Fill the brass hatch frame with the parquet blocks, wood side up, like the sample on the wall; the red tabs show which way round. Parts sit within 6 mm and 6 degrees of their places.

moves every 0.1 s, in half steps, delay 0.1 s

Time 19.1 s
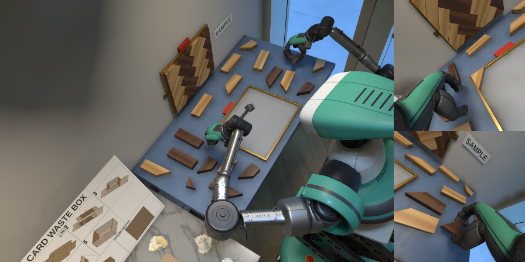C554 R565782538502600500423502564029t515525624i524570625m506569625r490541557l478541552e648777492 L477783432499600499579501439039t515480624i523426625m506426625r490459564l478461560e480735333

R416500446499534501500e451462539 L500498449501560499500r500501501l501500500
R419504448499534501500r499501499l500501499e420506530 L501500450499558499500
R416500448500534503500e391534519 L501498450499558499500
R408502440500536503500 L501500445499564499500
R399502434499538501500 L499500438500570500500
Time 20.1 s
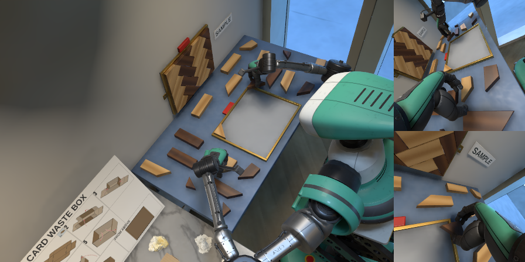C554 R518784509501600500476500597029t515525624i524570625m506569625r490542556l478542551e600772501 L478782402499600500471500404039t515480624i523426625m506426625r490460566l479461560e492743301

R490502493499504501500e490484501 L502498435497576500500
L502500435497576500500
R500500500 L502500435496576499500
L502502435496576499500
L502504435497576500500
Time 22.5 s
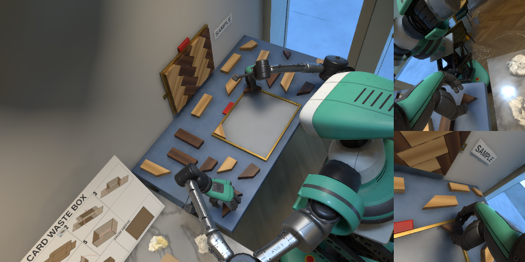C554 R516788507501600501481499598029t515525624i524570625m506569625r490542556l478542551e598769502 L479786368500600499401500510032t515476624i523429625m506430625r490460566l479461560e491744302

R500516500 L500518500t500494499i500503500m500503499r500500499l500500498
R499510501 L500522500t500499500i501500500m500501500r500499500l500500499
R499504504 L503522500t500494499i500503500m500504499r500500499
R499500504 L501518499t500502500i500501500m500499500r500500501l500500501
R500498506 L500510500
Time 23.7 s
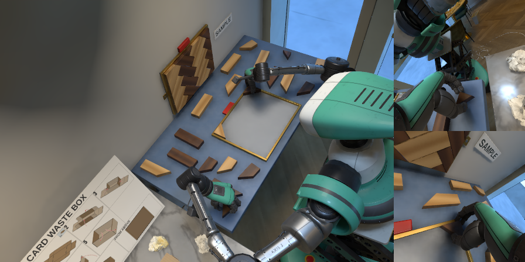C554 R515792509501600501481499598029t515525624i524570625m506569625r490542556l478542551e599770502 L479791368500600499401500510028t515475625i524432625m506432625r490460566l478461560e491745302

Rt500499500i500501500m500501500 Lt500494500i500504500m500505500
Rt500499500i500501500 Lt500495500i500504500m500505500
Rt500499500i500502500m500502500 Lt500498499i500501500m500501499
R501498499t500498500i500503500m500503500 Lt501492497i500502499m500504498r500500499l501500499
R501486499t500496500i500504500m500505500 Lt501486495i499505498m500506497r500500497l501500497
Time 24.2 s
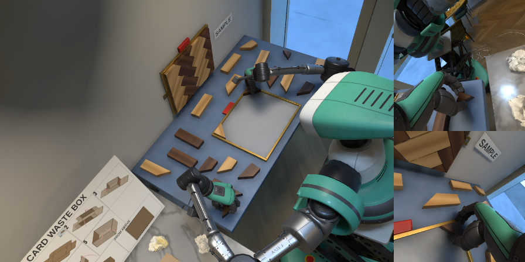C554 R515792509501600501481499598033t515523624i524571625m506570625r490542556l478542551e599770502 L479792368500600499401500510020t515471625i524435626m506436626r490460566l478461560e491745302

R503474503 L500498500t501483495i499507498m499508497
R514468517500494500500m500503500r500498502l500499501 L500490500t501485496r500500497
R530470535500488500500r500498506l501498505 L500480500r500500497l501500497
R550476555500480500500r500500505l501497505 L501468501t501487496i498508498
R563482570500476500500m501500500r500500504l501499503e595472518 L503460503500498500500r500500497
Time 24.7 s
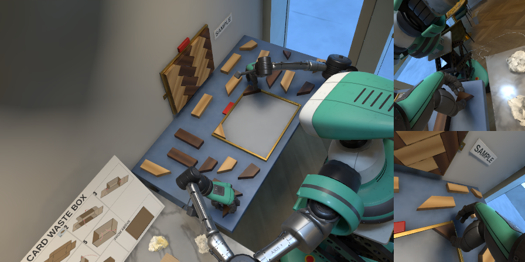C554 R518786512501600501477499597041t515519624i524575625m506575625r490541558l478541552e602768503 L479790368500600499401500510016t515467624i524435625m505436625r490460562l479461556e491745302

R573488583500472500500l500500502e612464512 L514460520500486500500r500500497l500500498
R579494588499470499500r500500502l500500502e619460502 L529468539500472500500
R580498590499468499500r500500502 L547476563500456500500
R580498590500468500500r500500502l500500502 L559484580500442500500t500487496r500499498l500499498
R579500591500468500500t500499500r500500502 L567492594501432499500
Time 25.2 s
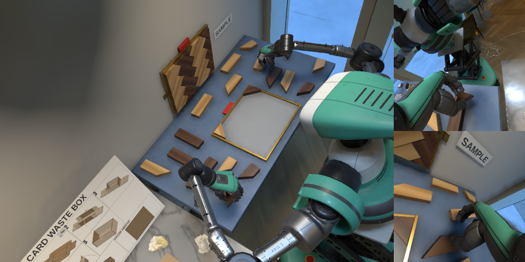C554 R537784534502600500453501588042t515519624i524575625m507575625r490541563l478540557e630759505 L485781376499600499400499491016t516467624i524435625m505437625r490460559l479461553e491743303

R579500591500468500500r500500502 L573498603501426499500e494494509
R573506586500470500500l501500501 L576500605503424500500e493488513
R564508574501474501500 L576500605503424500500r500499499l500499500e489488517
R549510556501480501500 L576498605503424500500e481486537
R534510539500486500500l500499501 L576500605503424500500e474478553
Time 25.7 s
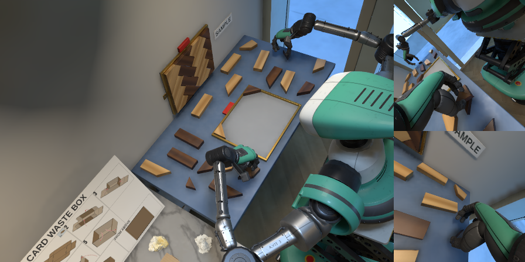C554 R557785556502600500430501572042t515518624i524575625m507575625r490541565l479540559e648747500 L503780403500600499426499433016t515467624i524435625m505437625r490459557l479460551e488741307

R519508521r500499501 L573500600503426500500r499499499l500499499e472466571
R509502508 L569500596503430500500
R504500501 L569500593503432500500
L569500596503432500500
R500502500500498500500 L570500600501430501500e503438663
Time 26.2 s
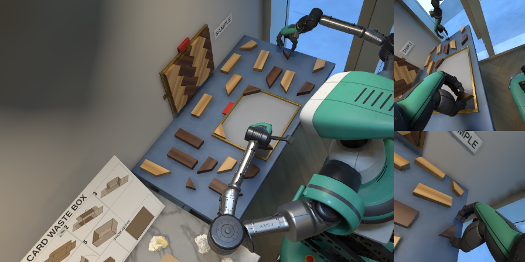C554 R562786562502600500426501567042t515518624i524575625m507575625r490540566l478539560e650746499 L522780429501600498483498402016t515467624i524435625m505437625r490458556l478458551e481732329

L572500604503426503500
R500500500500500500500 L574500607503424503500
L576502608503424503500e585458687
R500498500 L573504603501426501500t499488496m501507497r500499500e602478670
L567506594500432503500e599514648
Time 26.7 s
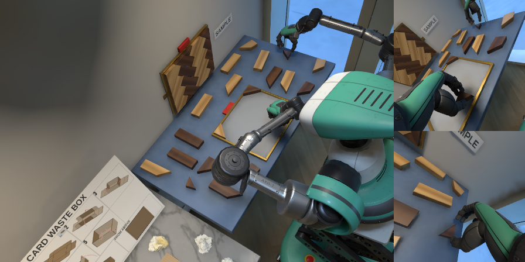C554 R562787562502600500426501567042t515518624i524575625m507575625r490540566l478539560e650746499 L541781456501600499547499412016t515467624i524435625m505437625r490458556l478458551e491718375

L554510576501444501500e587532611
L539512555501460501500
L523504534501476501500
L513502515501488501500
L506500506
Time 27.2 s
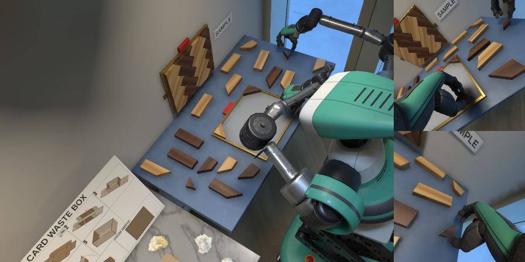C554 R562787562502600500426501567042t515518624i524575625m507575625r490540566l478539560e650746499 L554783474500600499580499441017t514468624i524436625m506436625r490457556l478458551e512722401

L501500501500498500500
L500500500
hold
hold
Lt502487496
hold
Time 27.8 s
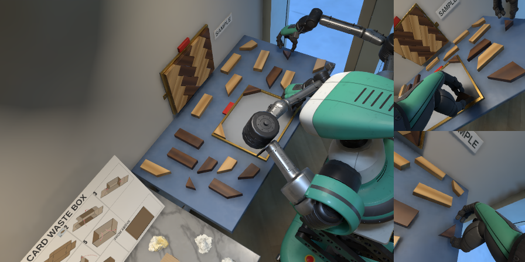C554 R562787562502600500426501567042t515518624i524575625m507575625r490540566l478539560e650746499 L554783474500600499582500443017t514468624i524436625m506436625r490457556l478458551e513723402

hold
R503508500500502500500 L496508504501496501500
R504518499500504500500 L492516509501494501500e499522507
R504526499500504500500 L493518507501494501500e497530509
R503526500 L497516503e493528504
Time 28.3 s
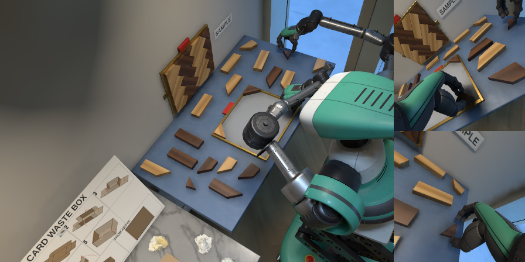C554 R563789562502600500427501568042t515518624i524575625m507575625r490540566l478539560e650746499 L553785476499600500584500445017t514468624i524436625m506437625r490457556l478458551e513724403

R500518500 L500516500e496524504
R500510500 L501518499e494524503
R500502500 L500514500e497520503
L500512500e496520501
L504506501
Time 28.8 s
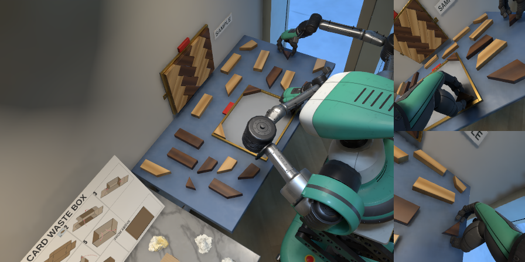C554 R563793562502600500427501569042t515518624i524575625m507575625r490540566l478539560e651746499 L553789476499600500584501446017t515468624i524436625m506437625r490457556l478458551e512731404

L508502500
L510502499
R500500500 L510500499
L508500500
hold
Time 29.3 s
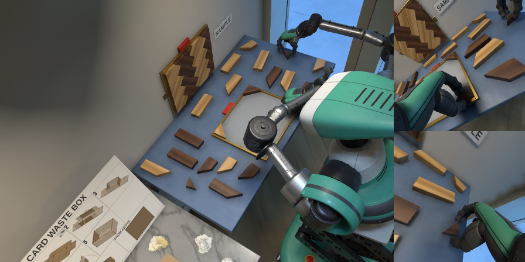C554 R563793562502600500427501569042t515518624i524575625m507575625r490540566l478539560e651745499 L555790476499600500584501446017t515468624i524436625m506437625r490457556l478458551e513733405

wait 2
Rt500506500i500494500m500494500 L501500499t501493499i499504499m500504499
R501500499t500512500i500489500m500489500 Lt500501500i500501500m500501500
Rt500512500i500488500m500488500 L503500497i500499500m500499500
Rt500503499i499498499m500498499 L504500496t500501500i500498500m500498500
R499500499t501506498i499498499m500500499r500501498l501501498 L506500497t500502500i500498500m500497500
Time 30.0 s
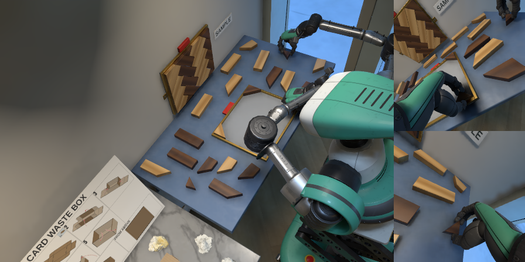C554 R563793562502600500427501569027t515525625i525567626m507566626r490540566l478539560e651745498 L555790476499600500584501446019t515470624i524435626m506436625r490457556l478458551e514733405

Rt502513496i498496498m500498498r500500497 L506498497t500503500i499498500m500497500
Rt502514496i499493498m500496498l501501497 L503486497t500509500i499492500m500492500r500500503l500501503
Rt501513497i498490498m500493498r500500497 L499474496501502499500t500510500i499489499m501490499r500501504
Rr500500497l501500498 L480470486500506500500r500502507l501502506
Rm500495499r500500497l500500498 L456470471500512500500t500505500i500498500m500497500l501501503
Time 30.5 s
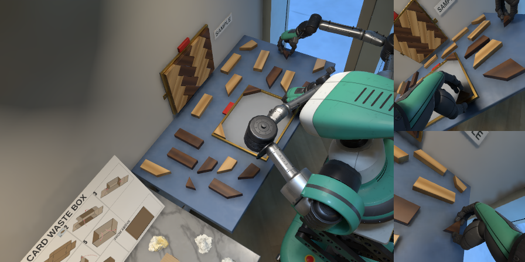C554 R563793562502600500427501569023t515529623i524568625m506566624r490540563l479540557e651745499 L556788475500600501584501445036t515477624i523426626m506427625r490458558l478459553e513732405

Rt501513497r500500497l500500498 L432476452500518500500m500501500r500500503
Rl500500498 L413482440500524500500r500500502l500500502e410488412
R500490500r500501497l500501498 L400490430500528500500m500501500r500500502e406492388
R500478500 L393496426499530499500e410504369
R500466500r500501498l500501498 L390498423497532500500r500500502l500500502e421514355
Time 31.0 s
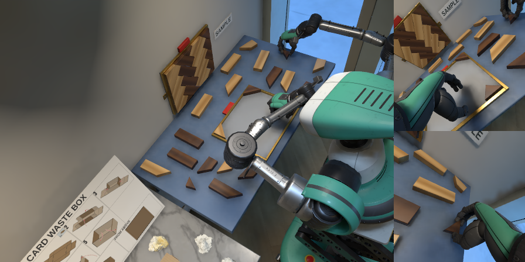C554 R563793562502600500427501569023t515528624i524568626m506564624r490540559l479540554e651746499 L538783462499600501573501431043t515482624i523424625m506424625r490459564l478460557e494729386

R499460496500502500500 L388500423499532501500r500501501e439520348
R486460480500506500500t500513497i498490498r500501498l500501498 L389498425500532500500l501500501e459520342
R470468459500510500500 L389498425500530500500e477524340
R451476438500516500500 L388498423500530500500e497524349
R437484421500522500500i498490497r500502499 L388498423500530500500
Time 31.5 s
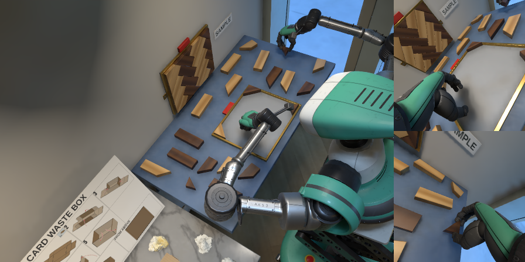C554 R560784558502600500430501571023t515528624i524568626m506564625r490542556l478542551e650746499 L509783443500600501549501413043t515482624i523424626m506424625r490460566l479460559e479734345

R427494409500526500500 L388498423499532501500
R421498403500526500500 L386498425499532501500l500501501
R419500400500528500500e414550522 L386500425499532501500
R420500399499528501500 L386500425500532500500
R420500399499528501500 L389500425501532501500
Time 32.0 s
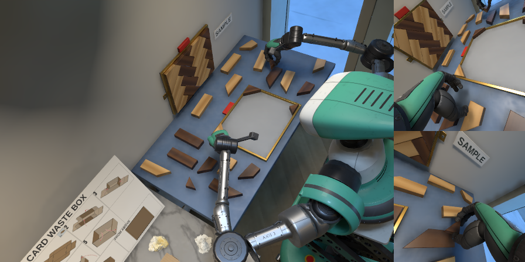C554 R540782534502600500448501585023t514528624i524567626m506564625r490543556l478542551e635757504 L479782422500600500523500403043t515482624i523424626m506424625r490460566l479461560e485741314

R420504399499528499500 L392504425500532503500
R419502400499528499500 L398506430499530501500
R417502399499528499500e370508484 L409510439499526501500e500502500
R417502396499526499500e380468485 L432512452499520501500
R419504397500526500500e391426485 L453510468499514501500
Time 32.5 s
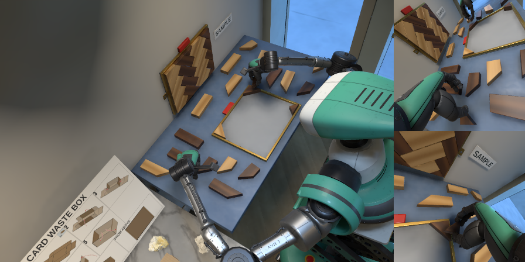C554 R518782508501600500472501596023t514528624i524567626m506564625r490543556l478542551e602765504 L451784404500600500496500400043t515482624i523424626m506424625r490460566l479461560e488744307

R427508406500524500500e402416477 L476508482499508501500
R439508420500522500500e413428468 L490502493
R454510438499518501500e433454468 L499500499
R469510458499512501500e453476474
R481504476497506500500e474484483
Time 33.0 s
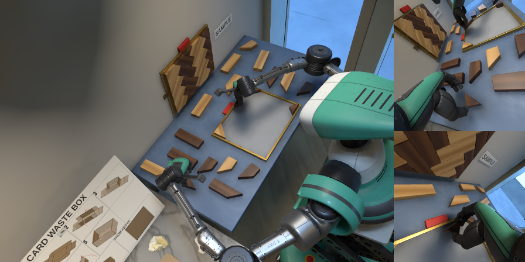C554 R500784485502600501493499600023t514528624i524567626m506564625r490543556l478542551e577748497 L445786399499600500489500401043t515482624i523424626m506424625r490460566l479461560e488744308

R491502489e489488492 L501498501500502500500
Re499492499
L501500499500500500500
hold
L500498500
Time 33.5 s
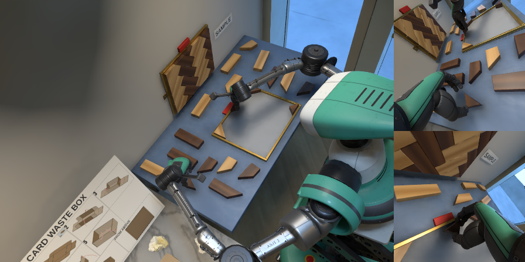C554 R498785482502600500495500600023t514528624i524567626m506564625r490543556l478542551e574746495 L445786399499600500489500401043t515482624i523424625m506424625r490460566l479461560e488744308

hold
hold
hold
R499504504501510501500e494492497 L503508494
R499510507501518501500e491484494 L506518491500502500500
R497512506501514501500e493484496 L504526493
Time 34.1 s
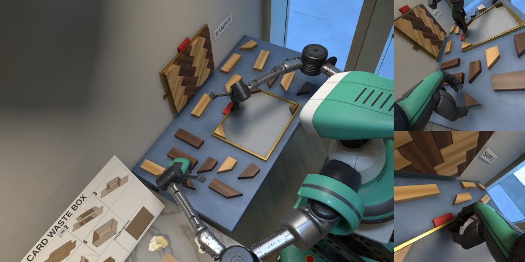C554 R497786483501600500500500600023t514528624i524567626m506564625r490543556l478542551e573745495 L445787398499600500489500401043t515482624i523424626m506424625r490460566l479461560e488744308

R499512501t502513496i498489497m500497499e499488499 L501524499
R500516500e500494500 L501520499
R501516499e500494500 L500510500
R501516499e500494500
R500510500e499492499
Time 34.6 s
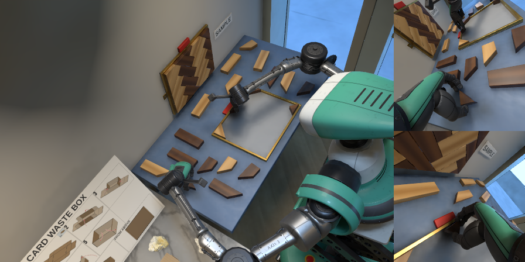C554 R497790483501600501504499600022t515529624i524567626m506565625r490543556l478542551e573742494 L445792398499600500488500401043t515482624i523424626m506424625r490460566l479461560e488746307

R499506501e501488499
R499504501e501484499
R499502501e497488497
R496500501e497488497
Re497486497
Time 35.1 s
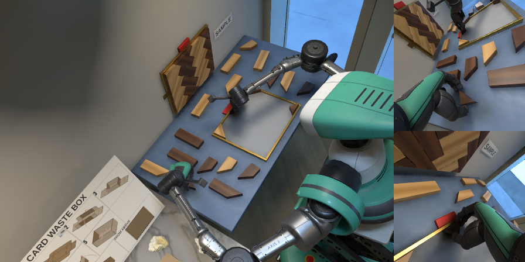C554 R497792483500600501504499600022t515529624i524567626m506565625r490543556l478542551e573739494 L445792398499600500488500401043t515482624i523424626m506424625r490460566l479461560e488746307

hold
hold
hold
hold
R501500501t501509498i499492498m501498500 Lt500497500i500503500m500502500
Rt500503499i500497499m500499500 L503502500t500492500i500509500m500508500
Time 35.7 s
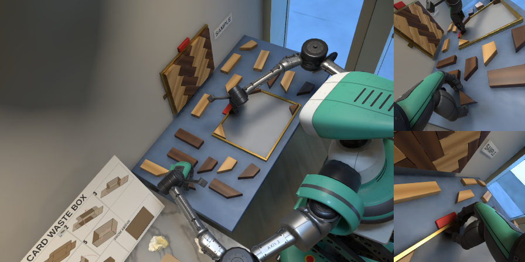C554 R496791484500600501504499600022t515528624i524567625m506565625r490543556l478542551e572738494 L445792398499600500488500401043t515482624i523424626m506424625r490460566l479461560e488746307

R500500500t500499500i500501500m500501500 Lt500488500i500512500m500512500
Rt500499500i499502500 L500500500t500489500i500511500m500512500
Rt500499500i499502500m500503500 Lt501497499i500501499m500500499l500500499
R500498500t500498500i500502500m500503500e501490499 Lt501492497i499503498m500499498r500499498l501499498
R500488500t500494500i500505500m500508500r500499501l500499501e499480496 Lt502486495i498506497m500501498r500500497l501500497
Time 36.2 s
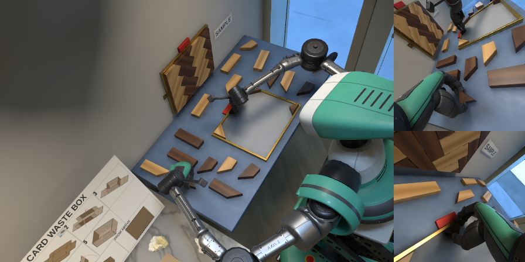C554 R496792484500600501504499600027t514526624i524570626m505566625r490543556l478542551e572738494 L445792398499600500488500401027t515475625i524432626m506434625r490460566l479461560e488746307

R501476504t500489500i500511499m501513500r500499502l500500503e501468496 Lr500500497l501499497
R507470521500496500500i499509499r500498506l500499504e518470507 Lt501488497i499510498m500505499r500500497
R513468547500490500500i500504500m501506501r500499504l501497504 Li499511498m500506499r500500497l501500498
R520474576500486500500r500498507l501498505 Lr500500497l500500498
R525482597500482500500l500500503 Li498511497r500500497l500500498
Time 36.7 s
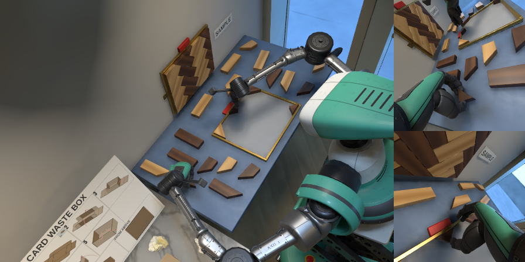C554 R498785490501600501499499600049t514515624i524579625m506579625r490541561l478540555e576731495 L445792398499600500488500401021t515470623i525433625m506436624r490460561l479460556e488746307

R528490614500478500500i500499500m500499500r500499504l500500503e575502538 L500490500t501488497l500500498
R529494621500476500500e581508535 L500480500i497511497r500499497l500499498
R532496624501474501500r500500501 L501466499
R532496624501474501500l501500501 L504460501
R532498624501476501500 L523460511499508499500r500499499l500499498
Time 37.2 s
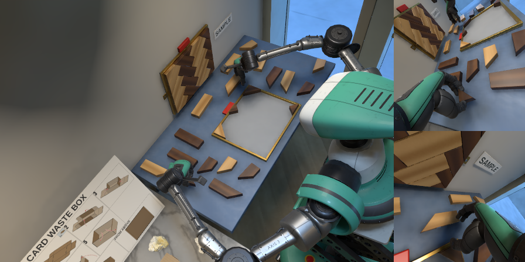C554 R506784521501600500478500598049t514515624i524578625m506578625r490540566l478539559e595733504 L445787398499600500488500401021t515470623i525433625m505436624r490459557l479459553e488745307

R531498626503476500500 L547466524499518499500
R531498626501476499500e538508507 L572476538500530500500
R529498624500476500500e524506504 L595484549500538500500i498512497r499499499
R529498624501476501500e514508503 L611492556500544500500
R531502623501476501500e501512501 L619496558501546499500e482494538
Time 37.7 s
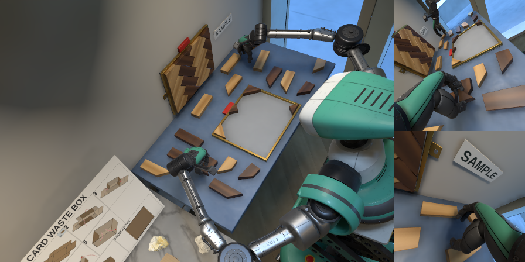C554 R515783554501600500457501590048t514515624i524578625m506578625r490540566l479539560e606736507 L462780407499600500465499406020t515470623i525433625m505437624r490458556l478459551e487743310

R528508614501476501500e486514500 L621500560500546497500e479494547
R523510602501480501500 L621498560500548500500e478494557
R518512576501486501500 L621502560500548500500e477498569
R510510552501490501500 L621500560501548499500e478498582
R504508527501494501500 L621502560500548497500e481498591
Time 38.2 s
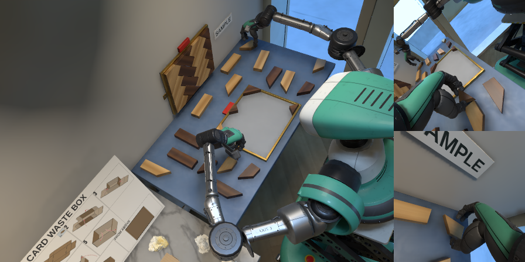C554 R522785580501600500442500581048t514515624i524578625m506578625r490540566l479539560e602739506 L494780423499600500429499430020t515470623i525434626m505437624r490458556l478458551e481742324

R502502513 L619502558500546500500e487498599
L609506554500542500500e494502600
R500498500500500500500 L598508549501538499500e501504593
R500500500 L574508536501530499500e505504575
L551508525501520499500e506504551
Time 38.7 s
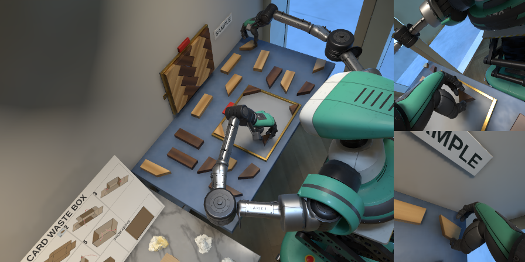C554 R522786583501600501440500580048t514515624i524578625m506578625r490540566l479539560e599740506 L523782437499600500407499462020t515470623i525434626m505437624r490458556l478458551e479742349

L528506514501510499500
L511502506501504499500
L503500500i496512496r500499500
L501498499500500500500
hold
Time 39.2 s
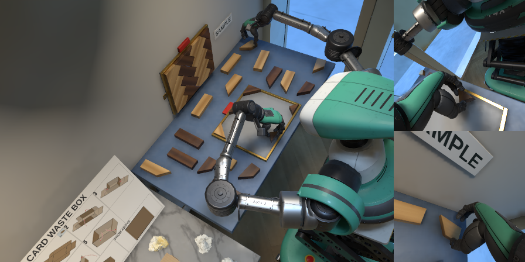C554 R522786583501600501440500580048t514515624i524578625m506578625r490540566l479539560e599740506 L528783440500600500405500469020t515470623i525433625m505437624r490458556l478458551e479743357

L500500500i497511497m502502500
L500500500
hold
hold
Rt501500501i500502501
Rt501494502i498508502m499489495
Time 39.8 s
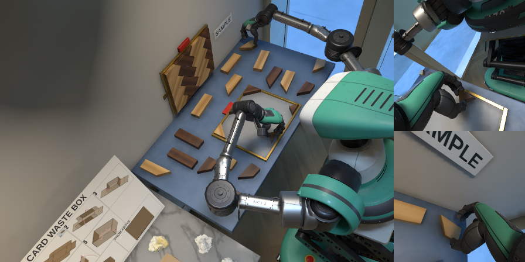C554 R522786583501600501440500580049t514515624i524578625m506578625r490540566l479539560e599740506 L528783440500600500405500469020t515470623i524433626m506437625r490457556l478458551e479743357

Rt500484501i495518501m498474480
Rt500477499i493521498m499468461
Rt500479497i494519496m501478457 Lt500489497
Ri495511497m501491470
Rm501498487
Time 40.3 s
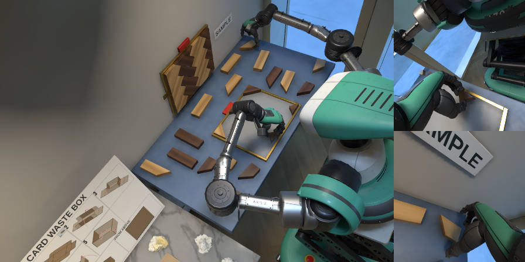C554 R522786583501600501440500580068t515491624i517603624m506545582r490540566l479539560e599740506 L528783440500600500405500469021t515470623i524433626m506437625r490457556l478458551e479743357

Ri499501500m500499496
hold
Rt500508502i500497501m500500499 L500500500
Rt500514502i500492502 L499506504500496500500
Rt500515500i500489502 L499514507500494500500
Rt500512495i500488501 L499522504500494500500
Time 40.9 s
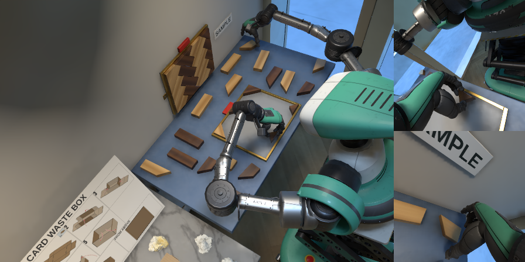C554 R522786583501600501440500580064t515494624i515603625m506544575r490540566l479539560e599740506 L528783440500600500405500468021t515470623i524433626m506437625r490457556l478458551e479743357

Rt500510489i500488495 L499526501
Rt501512484i500490491 L500524500
Rt500507490i500489484 L500518500
Rt501505492i501492486 L503510497
Rt500503498i500500502m500500499 L506504497
